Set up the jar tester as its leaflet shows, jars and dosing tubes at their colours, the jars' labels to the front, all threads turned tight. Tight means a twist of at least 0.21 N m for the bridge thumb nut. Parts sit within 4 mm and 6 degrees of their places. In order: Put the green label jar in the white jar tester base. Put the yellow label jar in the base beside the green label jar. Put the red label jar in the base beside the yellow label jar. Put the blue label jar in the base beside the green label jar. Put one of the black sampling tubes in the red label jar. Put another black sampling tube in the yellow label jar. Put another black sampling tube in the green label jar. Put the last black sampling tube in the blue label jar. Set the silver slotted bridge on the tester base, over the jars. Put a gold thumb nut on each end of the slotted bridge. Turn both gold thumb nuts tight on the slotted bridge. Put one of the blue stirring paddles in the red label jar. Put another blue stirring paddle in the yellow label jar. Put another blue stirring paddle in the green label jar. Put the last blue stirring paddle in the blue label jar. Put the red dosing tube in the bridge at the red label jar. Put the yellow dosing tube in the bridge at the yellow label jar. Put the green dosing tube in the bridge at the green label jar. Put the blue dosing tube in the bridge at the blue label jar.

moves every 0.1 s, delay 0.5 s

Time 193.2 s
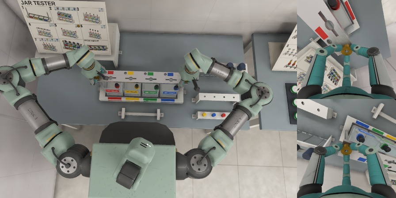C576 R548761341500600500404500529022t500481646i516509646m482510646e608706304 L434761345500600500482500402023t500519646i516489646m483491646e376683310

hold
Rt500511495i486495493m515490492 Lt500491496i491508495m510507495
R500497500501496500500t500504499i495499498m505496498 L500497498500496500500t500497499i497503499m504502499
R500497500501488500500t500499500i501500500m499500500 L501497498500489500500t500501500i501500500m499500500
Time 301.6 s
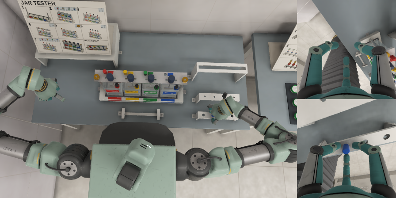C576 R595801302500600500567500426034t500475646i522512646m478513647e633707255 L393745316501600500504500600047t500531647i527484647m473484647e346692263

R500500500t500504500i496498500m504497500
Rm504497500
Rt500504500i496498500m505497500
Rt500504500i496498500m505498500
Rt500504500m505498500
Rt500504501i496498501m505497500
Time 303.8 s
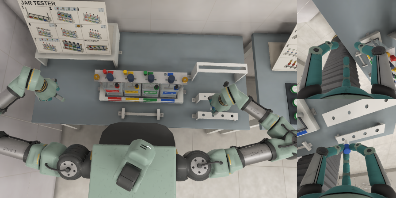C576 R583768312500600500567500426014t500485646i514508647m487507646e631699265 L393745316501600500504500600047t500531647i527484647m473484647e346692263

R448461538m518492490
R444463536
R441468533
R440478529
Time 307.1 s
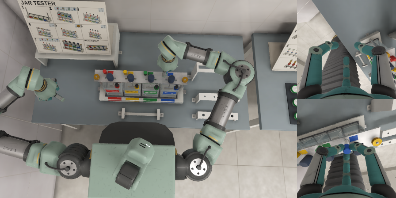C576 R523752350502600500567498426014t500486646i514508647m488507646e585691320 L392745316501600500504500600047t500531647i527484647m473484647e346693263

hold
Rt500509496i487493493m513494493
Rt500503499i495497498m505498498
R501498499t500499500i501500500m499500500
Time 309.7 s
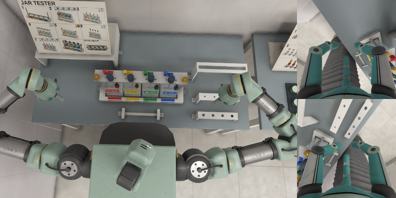C576 R588745310499600500497500400032t500477646i521512647m479512647e633695256 L393744316501600500504500600047t500531647i527484647m473484647e346693263

hold
R498499499
hold
hold
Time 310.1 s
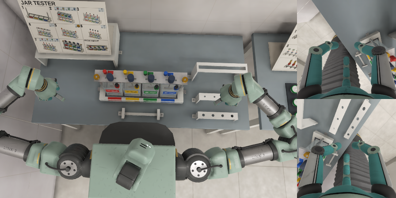C576 R588745310499600500497500400032t500477646i521512647m479512647e633695256 L393745316501600500504500600047t500531647i527484647m473484647e346693263

hold
R500498498
hold
hold
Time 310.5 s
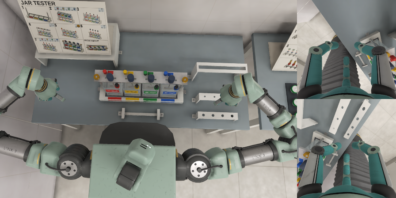C576 R588745310499600500497500400032t500477646i521512647m479512647e633695257 L393745316501600500504500600047t500531647i527484647m473484647e346693263

hold
hold
hold
hold
hold
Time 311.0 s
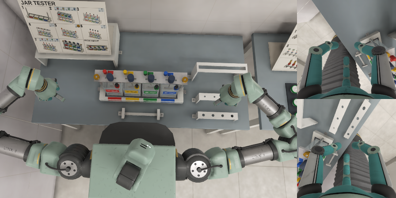C576 R588745310499600500497500400032t500477646i521512647m479512647e633695257 L393745316501600500504500600047t500531647i527484647m473484647e346693263

R500499499
hold
hold
hold
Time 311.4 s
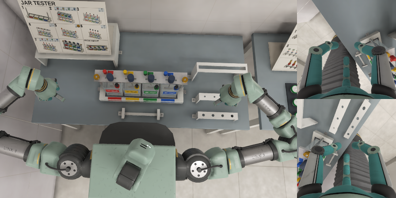C576 R588745310499600500497500400032t500477646i521512647m479512647e633695257 L393745316501600500504500600047t500531647i527484647m473484647e346693263

hold
hold
hold
hold
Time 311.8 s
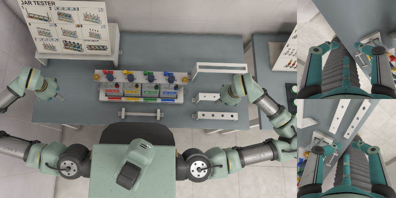C576 R588745310499600500497500400032t500477646i521512647m479512647e633695257 L393745316501600500504500600047t500531647i527484647m473484647e346693263

done
